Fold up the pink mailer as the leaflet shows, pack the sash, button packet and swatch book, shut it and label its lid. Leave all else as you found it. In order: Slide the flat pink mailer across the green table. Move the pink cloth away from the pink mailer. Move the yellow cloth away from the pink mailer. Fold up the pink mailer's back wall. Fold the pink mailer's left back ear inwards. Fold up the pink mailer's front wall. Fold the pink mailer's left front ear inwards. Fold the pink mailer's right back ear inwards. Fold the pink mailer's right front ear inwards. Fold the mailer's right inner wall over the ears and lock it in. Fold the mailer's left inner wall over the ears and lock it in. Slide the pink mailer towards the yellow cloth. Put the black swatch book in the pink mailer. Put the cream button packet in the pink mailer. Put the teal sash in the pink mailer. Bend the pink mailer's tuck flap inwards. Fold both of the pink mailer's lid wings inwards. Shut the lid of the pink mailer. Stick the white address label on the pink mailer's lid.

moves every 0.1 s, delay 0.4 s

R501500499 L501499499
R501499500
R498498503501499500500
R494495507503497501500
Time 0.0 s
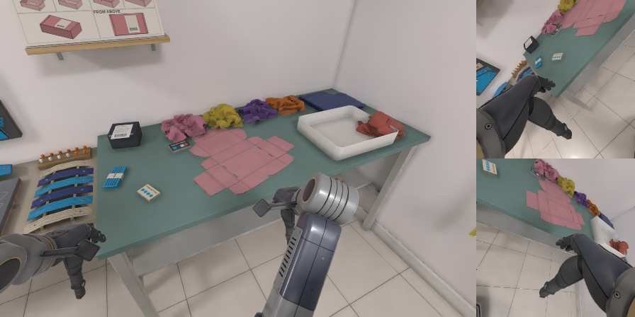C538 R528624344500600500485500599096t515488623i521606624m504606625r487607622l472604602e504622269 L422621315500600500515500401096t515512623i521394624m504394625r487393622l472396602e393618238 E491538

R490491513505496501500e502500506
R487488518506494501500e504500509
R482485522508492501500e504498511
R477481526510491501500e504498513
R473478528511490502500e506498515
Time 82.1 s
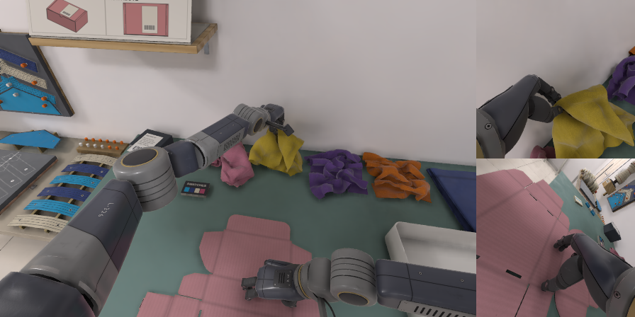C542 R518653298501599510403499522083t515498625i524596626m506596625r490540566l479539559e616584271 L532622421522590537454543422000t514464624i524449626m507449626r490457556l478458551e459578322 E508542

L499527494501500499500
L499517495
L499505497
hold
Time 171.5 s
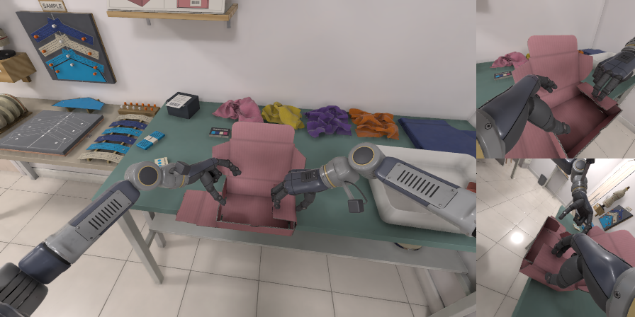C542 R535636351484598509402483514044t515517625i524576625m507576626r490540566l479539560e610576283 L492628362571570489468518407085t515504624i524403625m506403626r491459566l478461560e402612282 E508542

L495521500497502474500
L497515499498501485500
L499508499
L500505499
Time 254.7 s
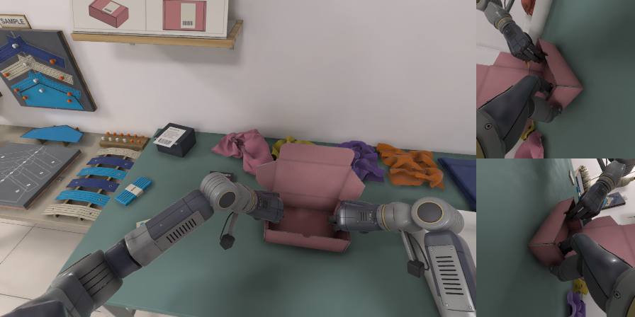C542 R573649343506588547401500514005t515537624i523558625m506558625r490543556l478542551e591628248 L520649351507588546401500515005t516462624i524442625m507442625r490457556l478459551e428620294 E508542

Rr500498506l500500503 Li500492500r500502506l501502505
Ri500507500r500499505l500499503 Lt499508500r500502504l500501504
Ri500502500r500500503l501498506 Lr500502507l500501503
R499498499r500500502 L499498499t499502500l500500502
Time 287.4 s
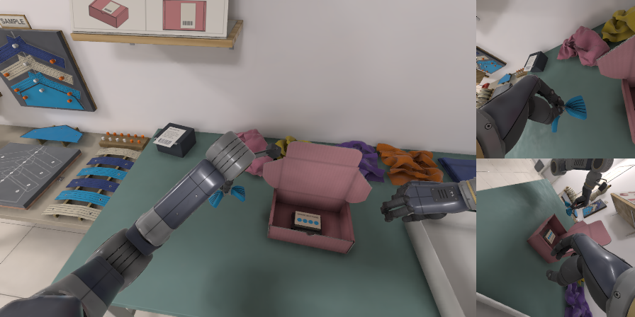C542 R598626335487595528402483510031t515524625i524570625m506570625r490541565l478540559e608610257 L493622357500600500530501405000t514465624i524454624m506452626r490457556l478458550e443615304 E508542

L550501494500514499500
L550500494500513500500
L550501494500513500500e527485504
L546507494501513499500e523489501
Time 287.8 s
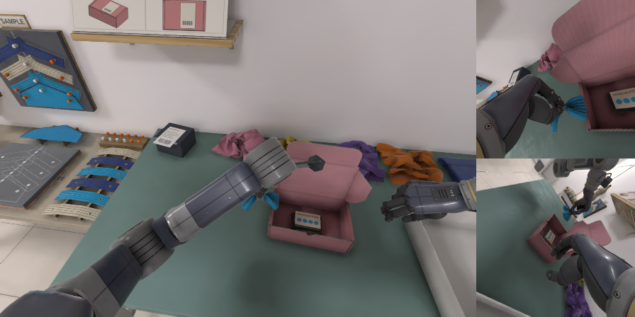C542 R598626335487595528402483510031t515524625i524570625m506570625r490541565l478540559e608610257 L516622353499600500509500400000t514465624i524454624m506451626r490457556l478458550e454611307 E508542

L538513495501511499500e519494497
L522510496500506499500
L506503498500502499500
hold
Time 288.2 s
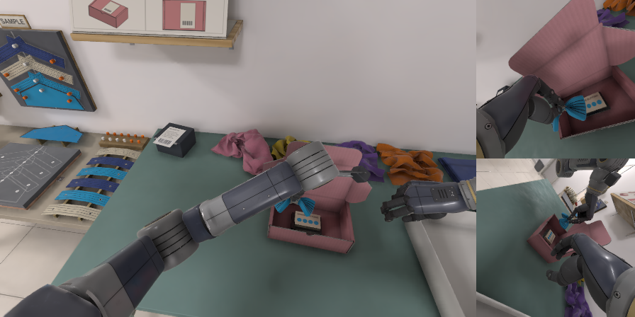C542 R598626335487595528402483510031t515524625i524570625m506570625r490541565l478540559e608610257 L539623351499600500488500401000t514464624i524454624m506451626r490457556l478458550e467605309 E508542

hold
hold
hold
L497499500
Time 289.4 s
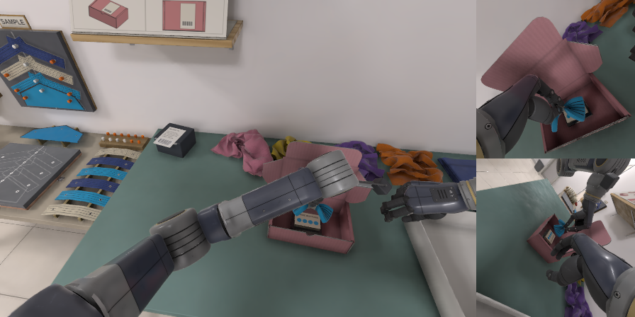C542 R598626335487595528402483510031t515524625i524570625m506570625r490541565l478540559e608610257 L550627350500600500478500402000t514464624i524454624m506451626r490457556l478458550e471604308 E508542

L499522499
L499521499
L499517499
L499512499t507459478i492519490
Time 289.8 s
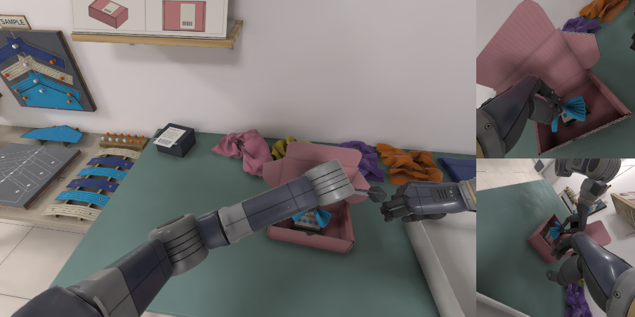C542 R598626335487595528402483510031t515524625i524570625m506570625r490541565l478540559e607610257 L549634350499600500478500402000t514464624i524454624m506451626r490457556l478458550e470607307 E508542

L499506499t505472488i497506497m499509492r500501502l500501501
Lt502501499i502484502m500483500r500502506l501501503
Lt501524501i503465502m500467499r500503507l501503506
Lt501531501i500465500r500501508l501502507
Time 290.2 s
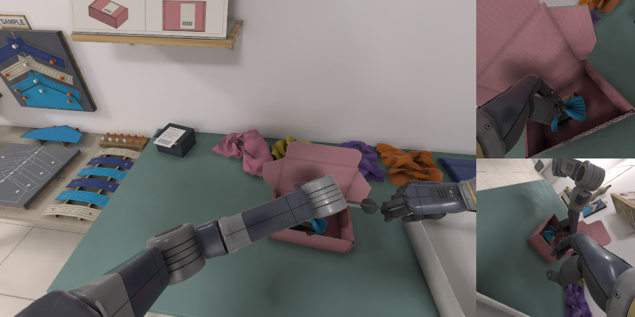C542 R598626335487595528402483510031t515524625i524570625m506570625r490541565l478540559e608610257 L549643350500600500478500402000t514464624i524454624m506451626r490457556l478458550e469611304 E508542

Lt501532500i497471497m497472497
Lt500514499i497488498m499489499
Lt500502500i499498500m499496500l500500502
Lt500496500
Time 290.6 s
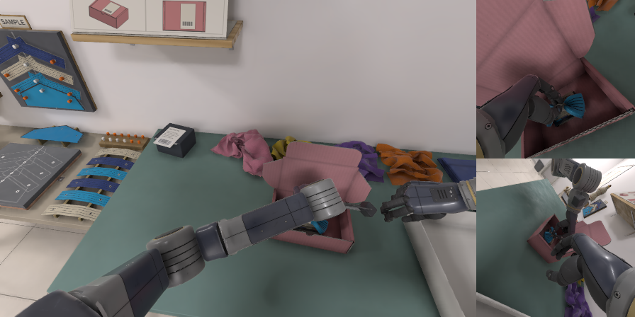C542 R598626335487595528402483510031t515524625i524570625m506570625r490541565l478540559e608610257 L550645350500600500478500402013t515467623i526439627m508437626r490459561l479460553e469612304 E508542

Lm500502501
Lt500498500
Lm501501500
hold
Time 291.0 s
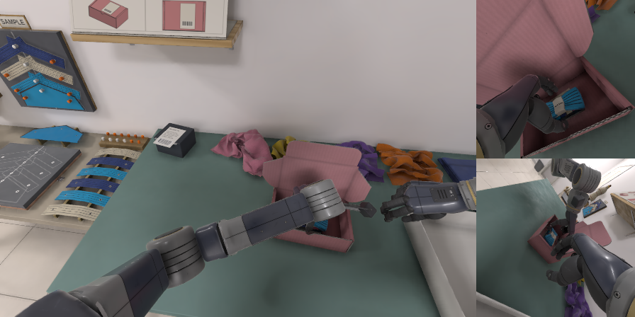C542 R598626335487595528402483510031t515524625i524570625m506570625r490541565l478540559e608610257 L549645350500600500478500402067t515495624i523413625m506413625r490459566l479461559e469612304 E508542

Re503497500
Re506494498
Re507493497
hold
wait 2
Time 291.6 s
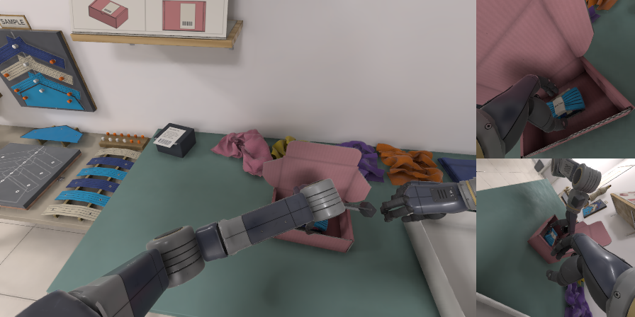C542 R598626335487595528402483509031t515524625i524570625m506570625r490541565l478540559e608610256 L549645350500600500478500402061t515491624i524415626m507415625r490459566l479461560e469612304 E508542

L499480500e501491507
R498497500500501500500t500502499 L497463499500500498500t500495500i500504500m500504500e501487511
R493486503498510502500t500501500i500499500m500499500 L489468493498501492500t500488500i500511500m500512500
R487474507497520504500 L480484488496501485500t500488500i500511500m500512500
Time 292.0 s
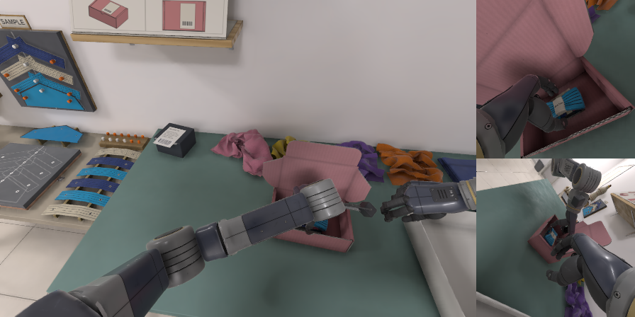C542 R598626335487595528402483510031t515524625i524570625m506570625r490541565l478540559e610608255 L549645350500600500478500402061t515491624i524415626m507415625r490459566l479461560e469612304 E508542

R484469508497524505500 L474495485495500480500t500489500i500512500m500512500
R484468508496524505500i500499500 L473500484495500479500t500492500i500506500m500505500
R485469508496524505500e502497500 L473503484495500479500t500498500i500506500m500505500
R485469509497524505500e504495501 L474504484495500479500t500497500
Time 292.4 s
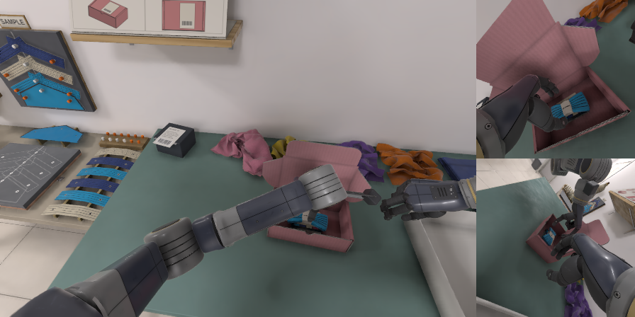C542 R597624336487595527403482516030t515525624i524570625m506570625r490541565l478540559e609609255 L548634349505600499478500403053t515487624i524419626m507419625r490459566l479461560e466610306 E508542

R485470509496525505500 L479507484495500480500t500498499i500503499m500503499
R484471510496525505500 L485510486496500483500t501486497i499508498m499507498r500500498l500499498
R483472511497524505500 L492507491498500490500t500497499i500502499m500502499r500501500l500499500
R482475513497524505500 L497502497499500496500t500491498i500505499m500505499r500500498l500500498
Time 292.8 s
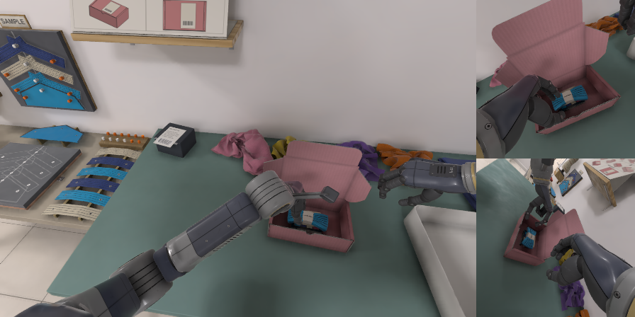C542 R591610340490596526417478551029t515525625i524569625m506569625r490541565l478540559e610609254 L538633342536593492478500403030t515476624i524430626m507430625r490459566l479461560e450625293 E508542

R480479516496525505500 Lt499506502i501496501m500497501r500500501l500500501
R478482518496525505500 L499500500m500497501
R476484519496524505500 Lr500500502
R476485520496524505500e495478530
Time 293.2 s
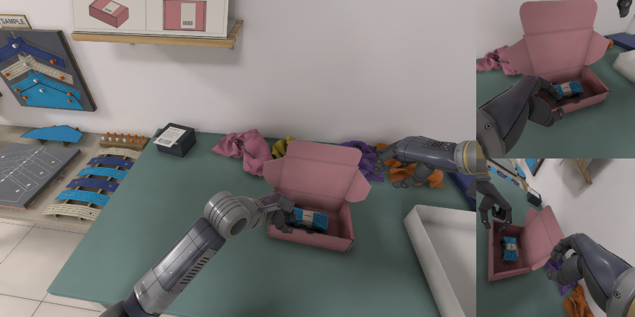C542 R585597345493597524443476579029t515525625i524569625m506569625r490541565l478540559e611606258 L532636336557581487478501403016t516468623i523437624m506436624r490460565l479461558e443634275 E508542

R476486521497525505500e491476533
R476488520497524505500e487477534
R478498518497522504500 L499500499
R482507514497518503500
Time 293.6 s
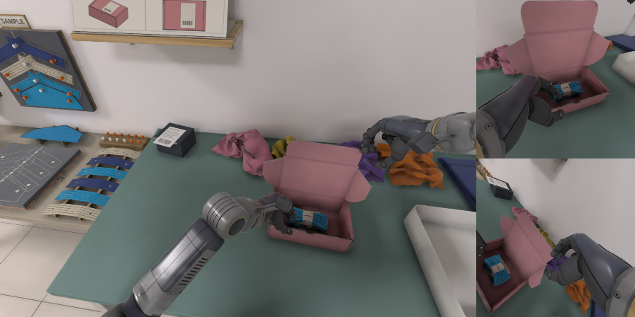C542 R576589353494598520478479595029t515525625i524569625m506569625r490541565l478540559e610599269 L532636337558581487478500403024t515473624i524433625m506433625r490460566l478461559e443635274 E508542

R490507507499510502500
R497502501
hold
R499499499500500500500
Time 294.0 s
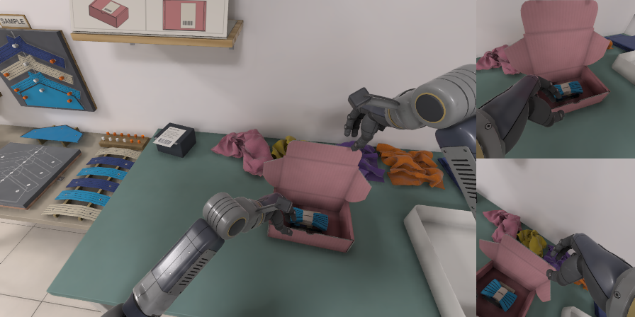C542 R566586362494598517514484598029t515525625i524569625m506569625r490541565l478540559e605589282 L532636336558581487478500403025t515474625i524433625m506433625r490460566l478461559e443635274 E508542

R499500499
R499502500t500502499 L500501500t500498500i500502500m500502500
R501511502498500501500t500501500i500499500m500499500 L506507500t501492498i499503499r500500499
R502521504497499501500t500503500i500496500m500496500 L512514500500500501500t500495500i500503500m500503500r499500500
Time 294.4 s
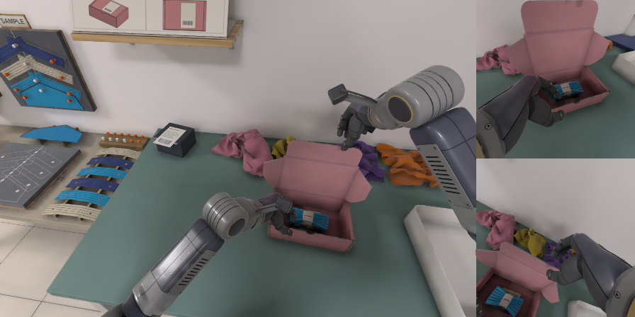C542 R563587364493598517523485596029t515525625i524569625m506569625r490541565l478540559e603589285 L532636336558581487478500403025t515474625i524433625m506433625r490460566l478461559e443635274 E508542

R501522503t501510498i500496499m500496499 L513517499t501493498i499503499m500502499
R500516501t500503500i500497500m500498500 L511515498t501484495i499508498m500508497r500500497l501500498
R499508499t500504500i500496500m500496500 L506510497t500498500i500503500m500504500r501500500l501500500
Lt499505501r500500501l500500501
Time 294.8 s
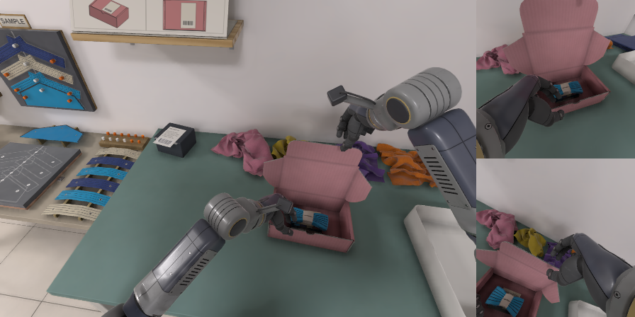C542 R564590364493599515524487596028t515526624i524569625m506569625r490541565l478540559e603590285 L534637337558581487478500403022t515471624i524435625m506434625r490460566l478461559e444635274 E508542

Rt499503500i500496500m500496500 Li501500502m500501502
Rt499504500i500496500m500496500 Li500502501m500503501
Rt500504500i500496500m500496500 Li500504500m500504500
Rt500504500i500496500m500496500 Li500506500m500505500
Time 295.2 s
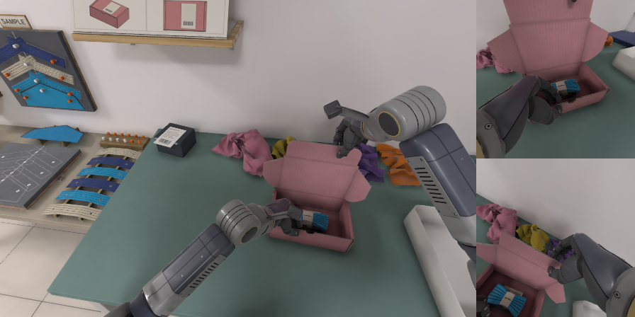C542 R564597366492599514523488597019t516531624i524564625m506565625r490541565l478540559e602595283 L538643336556582488477501403005t516461622i523441624m506440623r490460564l479461558e445635275 E508542

R499499499t500504500i500495500m500496500 Li500505500m500505500
Rt500504500i500495500m500496500 Li500505500m500505500
Rt500504500i500495500m500495500 Lt501496500i499503499m500502499
Rt500504500i500495500m500495500 Lt502481494i498509496m499508495r500499499l500500499
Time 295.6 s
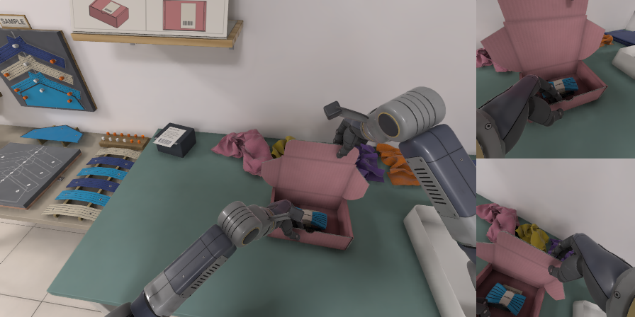C542 R564597366492599514523488597010t515535624i524559625m506560625r490541565l478540559e602595283 L538643336556582488478501403013t515470624i524442625m506442625r490460565l479461559e445635275 E508542

Rt500499500i500500499m500498500 Lt504467486i496516492m498514491r500500497l500500497
Rt502517493i498492496m500494496r500500499l501500499 Lt505463479i495520489m498518488r500500497
Rt504532483i496485492m499487491r500500497l501500498 Lt505467481m498516490r500500497l501499498
R499500498502501500500t506542474i495479490m498482488 Lt505466481i495519491m496517491r500500497l501499498
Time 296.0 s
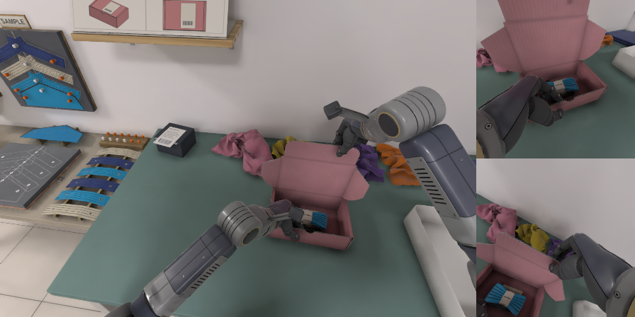C542 R564597366492599514523488597001t515539624i524555626m506555625r490541565l478540559e602595283 L538643337556582488478501402008t515470624i524446626m507446626r490460565l479461559e445635275 E508542

R498500492512502497500t506539476r500500497l501500497e505514485 Lm498517490l501499498
R497502486523503494500r500500497e505529470 Lr500500497l500500498
R496503482527503494500i495479489l500500498e500540461 Lt505465480i495519490l500500498
R495504482527503494500t506537477m497481488r500500497l500500498e493544457
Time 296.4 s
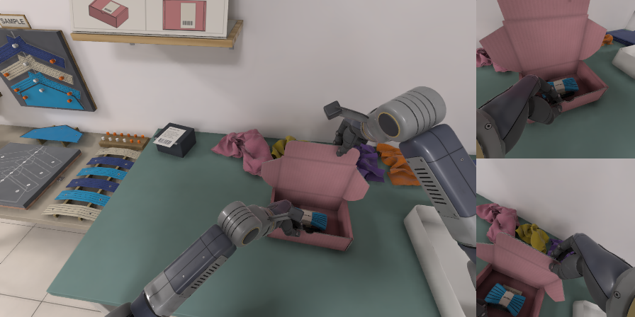C542 R564597365492599513523489597000t515541624i524553625m506554625r490541564l479540558e602595283 L538643336556582487477500403000t516461622i524449624m507449623r490460562l479461556e445635275 E508542

R495507482527503494500e484546452 Lr500499498l500499498
R495509483526503494500r500501497l500501498
R495511484525503494500
R496514486524502494500t505536479m498479487r500501498l500501498 Lr500499499l500499499
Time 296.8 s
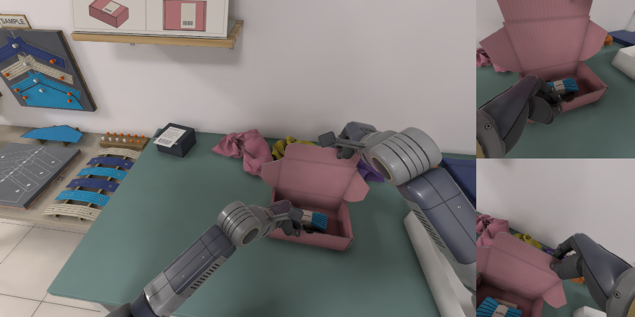C542 R563598362500591541525460588000t515543623i523554625m507554625r490541561l479540555e603606272 L538643336557581487477501403000t516461622i523450625m505450624r490460559l479460554e445635275 E508542

R497515489520502494500e445532442
R497516493516502496500e457517458
R497517497510501497500t506534479i493477488m498478486r499501499l500501499e478507474 Lm499517489r499499499
R498518499505500498500e495501486
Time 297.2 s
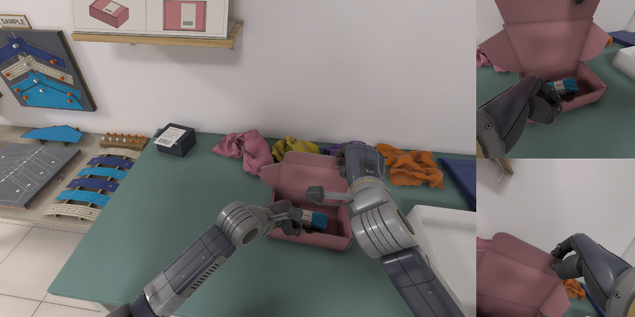C542 R562600356509568573524427564000t516543623i525554626m507555625r490541558l479541553e592627249 L538643337557581487478501403000t515461622i522449625m505450624r490459557l479459552e445635275 E508542

R498520501t506533480m498476485e505498493
R498520502t504526486i495482491m498482489e509497497
R497518501497500500500t501510496i499494498m499494497
R497516499495500501500t500501499i500502500m500502501
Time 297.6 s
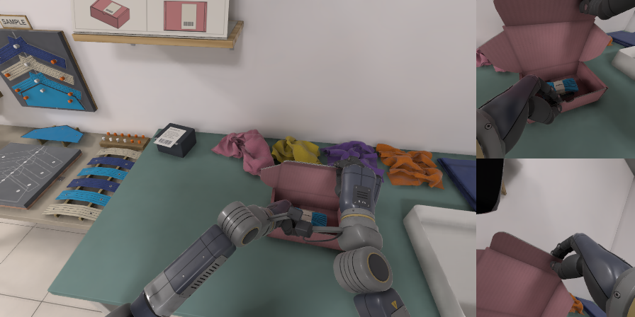C542 R561602352515546588520412542000t515544622i525554626m506556626r490542557l478541552e575636230 L539643337557581488478501403000t515461622i522449625m505449624r490458557l478458551e445635275 E508542

R496515499494499501500t500501499i499505501m500503501
R497515500493499501500t501503499i499502501m500500501
R498515501492499501500t501501499i499500500m500499499
R498514501492499502500t501498499i499503499m500499498r500500501l500499501 Lt503474488i497515493m499513493
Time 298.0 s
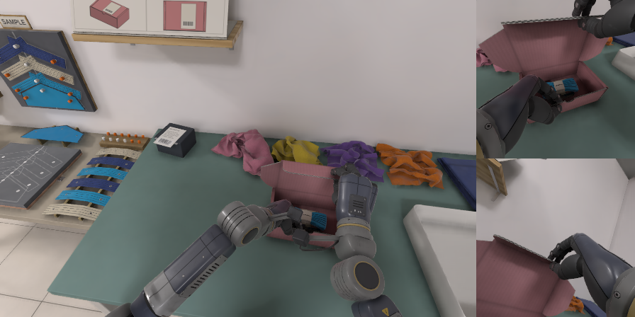C542 R561607351516544589519411541000t514541624i527552625m506555624r489542556l478542551e578634227 L538643337557581488478501403000t515461622i522449625m506450624r490458556l478458551e445635275 E508542

R498514502493499502500t501490499i499508497m499503497r500500502l501498503 Lt501490497i499505498m500505498
R498513502493499501500t501488500i499509498m499502497r501498506l500499503 Lt500501500i500499500m500499500
R498510501t501488500i498508498r500499504l500500504 Lt500502500i500498500m501498500
R499504499t500492501i499504500m499499498l500499503 Lt500503500i500497500m500497500
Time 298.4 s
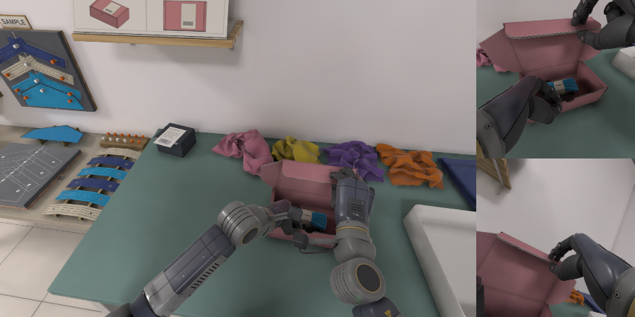C542 R560611350514550585520414547009t514538624i526560627m507565628r489542556l478542551e580633227 L538643337557581488478501403000t515461622i522449625m506450624r490458556l478458551e445635275 E508542

R498493493496499501500t500497501i499501501r500500502l501500502 Lt500503500i500496500m500496500
R498482488493499502500t500496501i500503501m500500498r500500502l500500502 L497499500t500513501i500484500m500484500r500500503l500502504
R499473493492500502500m500500499l501500502 L488488502t500515501i501481500m500481501r500501504
R500467500493500501500r500500502l500500502e505499534 L479476505501499499500t500512501r500502507l501503508
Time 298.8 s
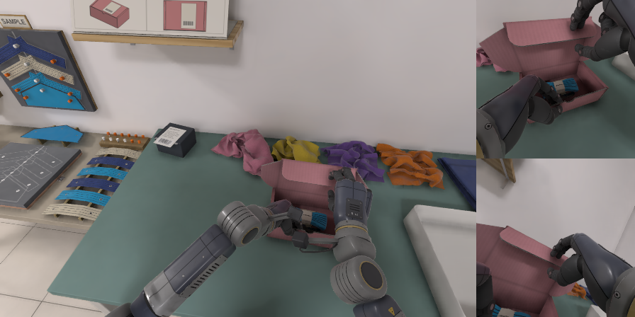C542 R560615350513556582521418553029t515527623i524569625m506573625r490541561l478541555e581633228 L538643337557581487478500403001t515463623i522448625m506448624r490458556l478458551e445635275 E508542

R507472500494499502500t500499500m500500501r500500502e518491528 L472473510505497500500l500501506
R525487493496498505500r500500502l500499501e522488497 L467477516510495501500r500500504l500500504
R541499487498499508500m500499501e521488470 L463481520514493502500r500500502l500500502
R546503484499500509500e521484461 L461483521516492502500r500500502
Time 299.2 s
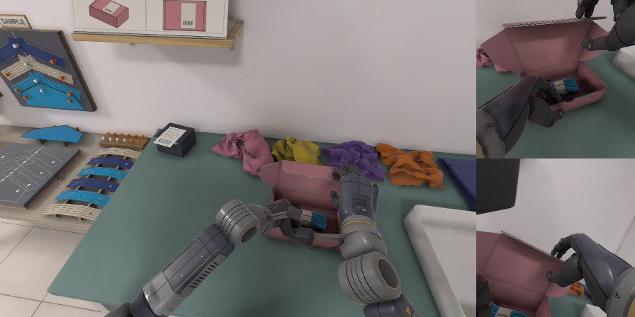C542 R559608347511563577523423560036t515522624i524572625m506573624r490541563l478540557e583632232 L536641337557581487478500403024t515473623i523435625m506435624r490458559l478460554e444635275 E508542

R544505486499499508500e523479462 L463484524517492502500
R543507490499499508500e523476465 L466485528517491502500
R538513500498499509500e520479478 L476485533518490502500r500500501
R527521515498499509500e513488499 L493485538518491502500
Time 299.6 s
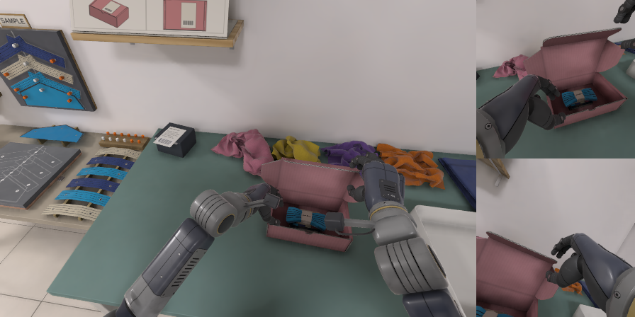C542 R569601344505569573527429565037t515521624i524573625m506573625r490541565l478539559e592628232 L522631344556583503485513402037t515479624i523427625m506427625r490459564l478461559e442636271 E508542

R514526526499499508500 L506484542517491502500
R499529527499499507500 L511484543517491502500
R492524520499500504500 L510486533514493502500
R494511508 L505492515
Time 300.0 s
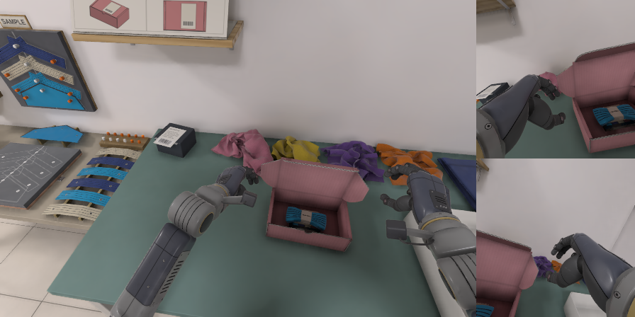C542 R588605341495570571535434567037t515521624i524573625m506573625r490541565l478539559e602619218 L508624359551580532497539408037t515479624i523427625m506427625r490460566l478461560e441637266 E508542

R497502500500500500500 L501497502503499499500
hold
R499499498 L500499498500500500500
hold
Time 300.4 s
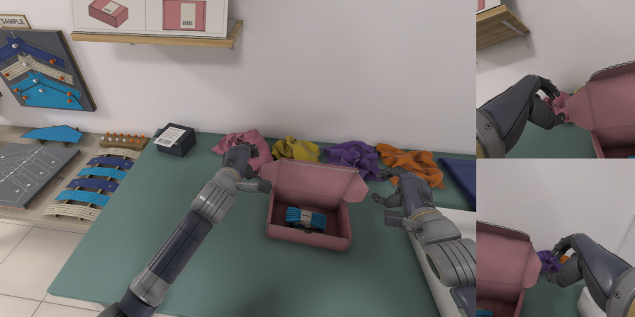C542 R590617352486570570540440569037t515521624i524573625m506573625r490541565l478539559e600621224 L511618377543572555506559420037t515479624i523427625m506427625r490460566l478461560e443634276 E508542

hold
R494499501 L502500500
R488498502501501500500 L505501500500501500500
R486499502 L507501498e499498505
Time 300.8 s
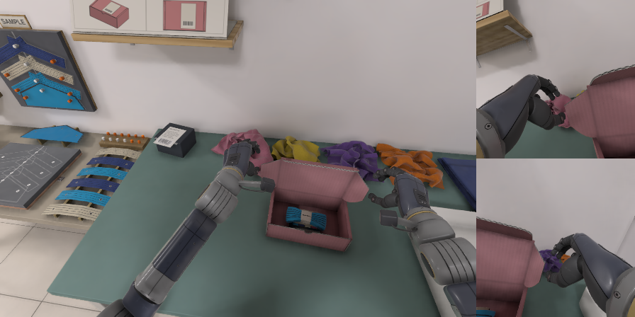C542 R589617352486570570540440569037t515521624i524573625m506573625r490541565l478539559e600622225 L511617378542570557507561421037t515479624i523427625m506427625r490460566l478461560e443634276 E508542

R487500501 L507500496
R487502499 L504500496
R487503497 L502500497t501501501
R486501498 L502502494
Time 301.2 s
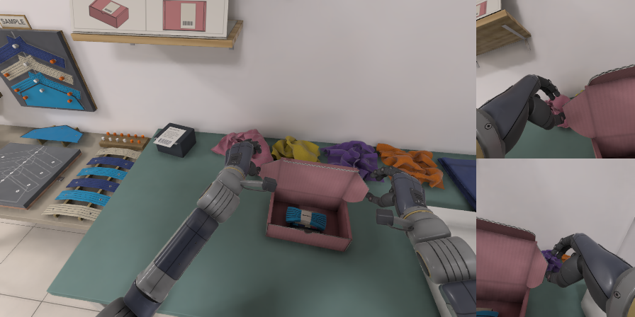C542 R587617353487570570541440568037t515521624i524573625m506573625r490541565l478539559e597624226 L513617378543570557506561421037t515479624i523427625m506427625r490460566l478461560e444634277 E508542

R486500500 L503503490
R491499500t501499500 L505502486
R496499500500500500500t501498500 L506501484t502502500
Rt502498500 L508501484t504503500
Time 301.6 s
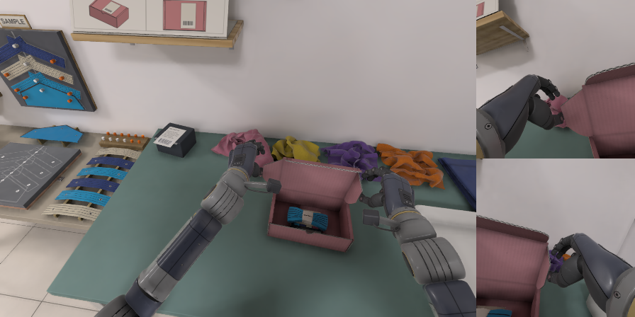C542 R582618353487570570541439568037t515521624i524573625m506573625r490541565l478539559e592627227 L515617377543570557506561421036t514479624i523427625m506427625r490460566l478461560e444633278 E508542

L510500485
Ri501499500 L512500488t505503501
R497500499 L512500491
L507500494500500499500t504502501
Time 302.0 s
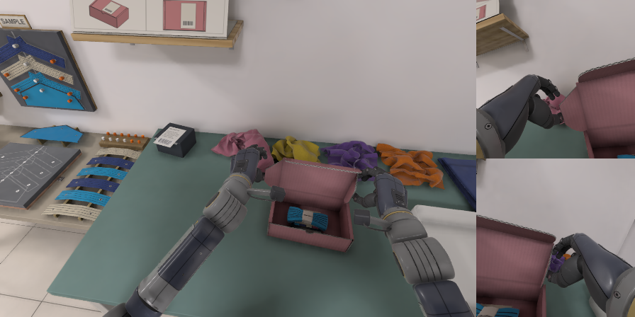C542 R579618353487570570541439568037t514521624i523574625m506573625r490541565l478539559e590629228 L517618372543570557506561421035t512478624i523427625m506427625r490460566l478461560e444635274 E508542

hold
Ri501499501 L500499499t503501500
Rt502499501 Lt502500500
hold
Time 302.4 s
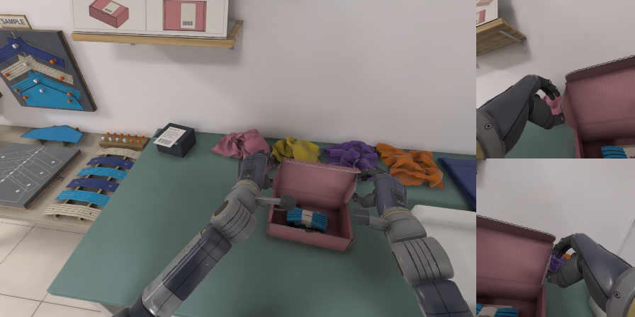C542 R578618353487570570541439568037t515521624i524573625m506573625r490541565l478539559e589629228 L521618367543570557505561421038t515480625i523427625m506427625r490460566l478461560e446635273 E508542

Ri500498500
R499500500499499502500 L500499500498501499500
R504501502495495512500i500498499 L500500503490504492500t501499499
R509501505490490522500t502499500 L501500506481508484500
